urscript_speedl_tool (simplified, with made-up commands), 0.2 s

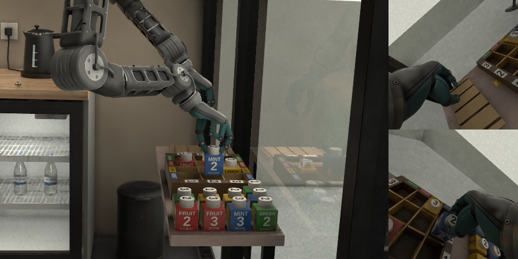R 73 448 1745, 8 100 0, 99 -8 9, 27, tips 15 24 124, 24 66 126, 6 67 125, -10 43 56. L 35 417 2132, 0 100 0, -100 0 9, 20, tips 15 -29 124, 24 -64 125, 6 -64 125, -10 -40 66. Base. Camera 582, 1 22 97, 100 -4 0

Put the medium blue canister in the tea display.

right: speedl(in_tool([0.004, -0.007, 0.036, 0.00, -0.01, 0.09]), a=5)
right: rq_move(222)
right: set_thumb([0.000, 0.000, 0.000])
right: set_index([0.000, 0.000, 0.000])
right: set_middle([0.000, 0.000, 0.000])
right: set_ring([0.000, 0.000, 0.000])
left: speedl(in_tool([0.000, 0.000, 0.000, 0.00, 0.00, 0.00]), a=5)
left: rq_move(201)
left: set_thumb([0.000, 0.000, 0.000])
left: set_index([0.000, 0.000, 0.000])
left: set_middle([0.000, 0.000, 0.000])
left: set_ring([0.000, 0.000, 0.000])
set_base([0.000, 0.000, 0.00])
